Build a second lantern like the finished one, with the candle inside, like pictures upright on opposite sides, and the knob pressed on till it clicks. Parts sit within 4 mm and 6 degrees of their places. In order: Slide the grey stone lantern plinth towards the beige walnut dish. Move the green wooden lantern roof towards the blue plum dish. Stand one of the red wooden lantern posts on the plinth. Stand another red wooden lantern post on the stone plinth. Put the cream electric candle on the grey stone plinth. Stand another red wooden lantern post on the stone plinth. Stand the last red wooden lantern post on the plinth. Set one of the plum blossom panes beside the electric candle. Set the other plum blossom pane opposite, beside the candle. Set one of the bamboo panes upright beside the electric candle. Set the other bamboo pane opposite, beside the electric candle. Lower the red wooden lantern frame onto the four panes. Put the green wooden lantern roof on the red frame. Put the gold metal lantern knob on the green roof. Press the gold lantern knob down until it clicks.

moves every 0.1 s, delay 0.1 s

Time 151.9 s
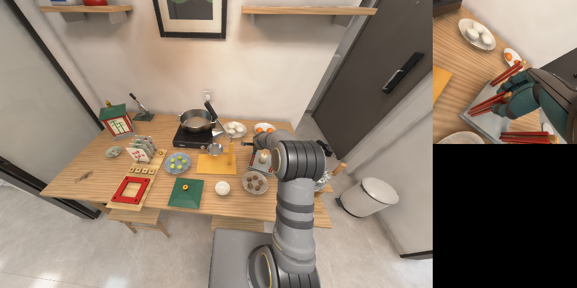C546 R553651388497600500539501592018t513522605i521553606m506553605e541558300 E506546

Ri500511500m500510501
hold
Rt500498500m500503500
hold
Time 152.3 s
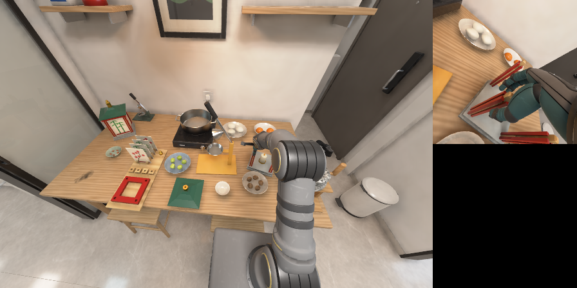C546 R553651388497600500539501592038t512513605i521565606m506564606e541558300 E506546

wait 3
R500499500
R500498500
R500496500
R500492500
R499479499
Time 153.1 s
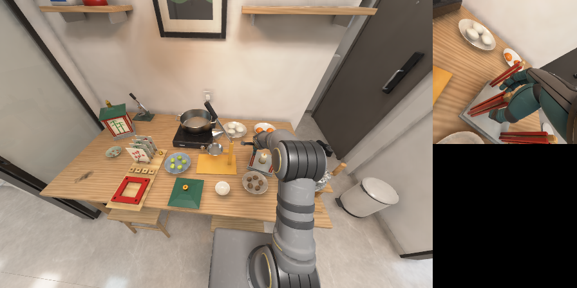C546 R553650388497600500539501592040t512513605i521566606m506565605e541558300 E506546

R496466497
R484458489500498500500
R470459481500496499500
R456469473500495499500
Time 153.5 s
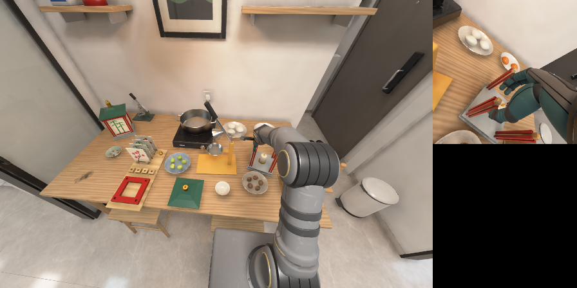C546 R549639386497600500538501592040t512513605i521566606m506565605e542554294 E506546

R447480469500494499500
R443491466500494500500
R443497466499493500500
R448499468499494500500
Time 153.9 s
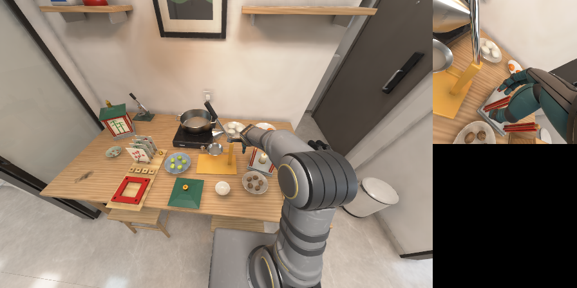C546 R531632376498600500532500595040t512513605i521566606m506565605e537547283 E506546

R454500472499495500500
R465500479500496500500
R477500485
R489500493
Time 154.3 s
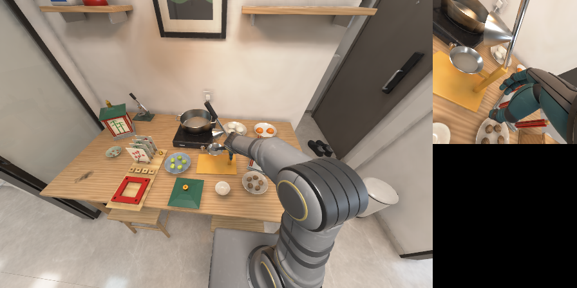C546 R516632366499600500526500597040t512513605i521566606m506565605e535545276 E506546

R496500497
hold
hold
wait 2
B499506500
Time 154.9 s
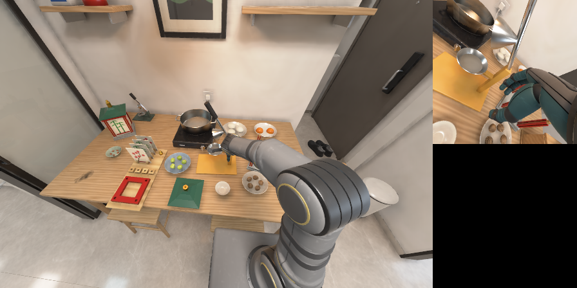C546 R514632365499600500525500597040t512513605i521566606m506565605e534545275 E506546

B498516500
B496528500
B495539500
B493549500
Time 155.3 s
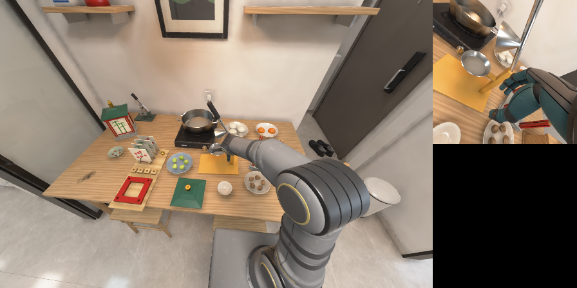C546 R513632365498600500525501597040t512513605i521566606m506565605e533545275 E506546

B492558500
B491565500
B491569500
B490572500
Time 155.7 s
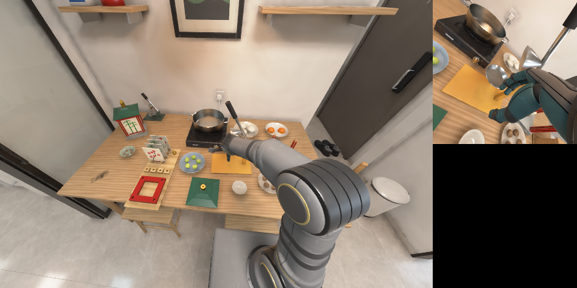C546 R514632365498600500525501597040t512513605i521566606m506565605e534545275 E506546

B490572500
B490571500
B491567500
B492562500
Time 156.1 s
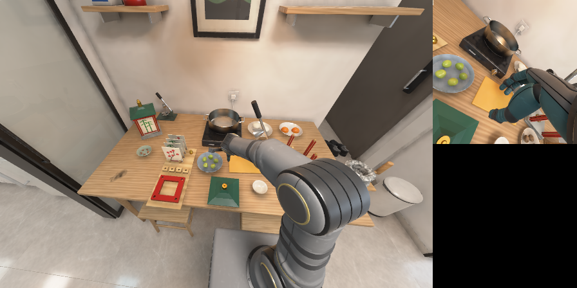C546 R514632365499600500525500597040t512513605i521566606m506565605e534545275 E506546

B493554500
B494544500
B495534500
B497522500
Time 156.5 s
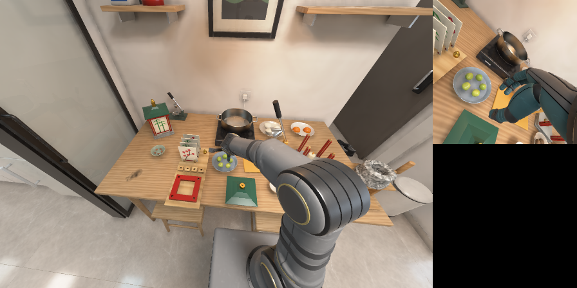C546 R514632365499600500525500597040t512513605i521566606m506565605e535545275 E506546

B499511500
hold
hold
hold
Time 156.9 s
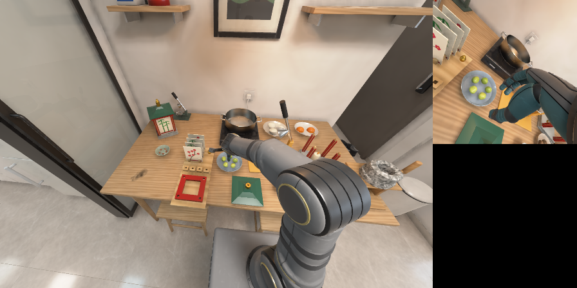C546 R514632365499600500525500597040t512513605i521566606m506565605e534545275 E506546

hold
hold
hold
R495501504t500504500i499497500m500498500
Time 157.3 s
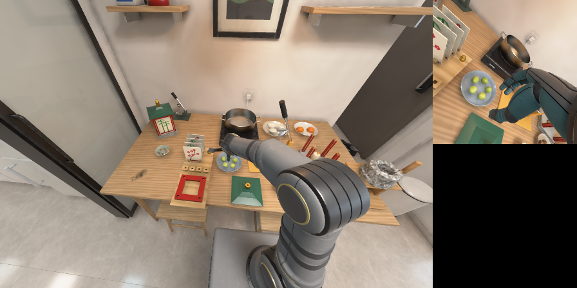C546 R514632365499600500525500597040t512513605i521566606m506565605e534545275 E506546

R487503508500499500500t500506500i499494500m500495500
R474506517500498500500t500506500
R463509524500496500500t500505500i500494500m500495500
R455511529500496500500t500505500i500495500m500495500
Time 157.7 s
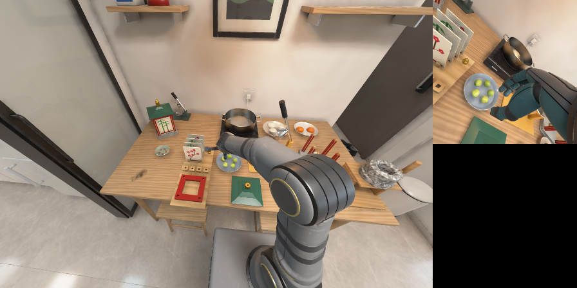C546 R508633368499600500524501597029t513518605i520560606m506561605e532546278 E506546

R451512531500495500500t500501500i500498500m499500500
R449511532501496500500t500505499i500496499m499498500
R449511532501495500500t500502500i500499500m500498500
R449511532501496500500t500504499i500497499
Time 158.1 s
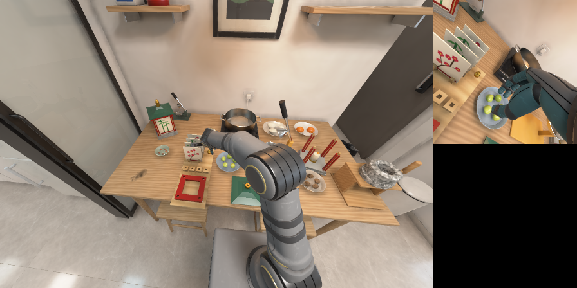C546 R491637379499600499519501598022t513522604i520556605m505558605e525553291 E506546

R449512532501495500500t501508498i500495499m500496499
R450512533501495500500t500499500i500501500m500499500
R451511532501495500500i500502500
R457511528i500503501
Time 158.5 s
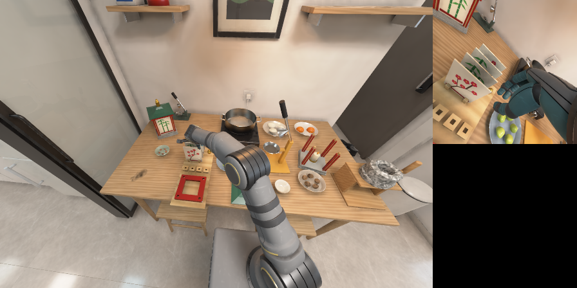C546 R473642390500600500513500599016t513526604i520554605m505555605e516566302 E506546

R464511523501497501500
R477512515
R488511508
R497508502500499500500
